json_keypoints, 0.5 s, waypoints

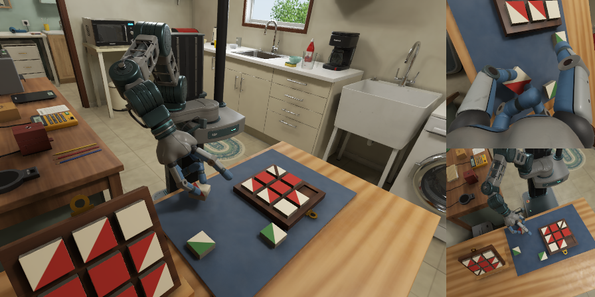R 532 -309 80, 44 33 -84, 61 -79 1, 27, tips 0 -22 158, 94 0 157, 0 24 160, 23 0 99. Base. Camera 970 -569 494, -69 52 -51, 58 81 6
{"arm": {"points": [479.2, -348.5, 180.5, 517.5, -290.0, 80.2, 546.2, -327.3, 80.5], "thumb": [0.0, -22.5, 157.7], "index": [93.6, 0.0, 157.3], "middle": [0.0, 23.5, 159.8], "ring": [23.4, 0.0, 98.7]}, "base": [0.0, 0.0, 0.000]}

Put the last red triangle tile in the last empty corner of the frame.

{"arm": {"points": [561.0, -144.3, 196.7, 616.3, -112.7, 93.7, 627.0, -143.3, 95.2], "thumb": [0.0, -13.1, 154.1], "index": [93.1, 0.0, 156.9], "middle": [0.0, 8.4, 153.2], "ring": [23.3, 0.0, 98.7]}}
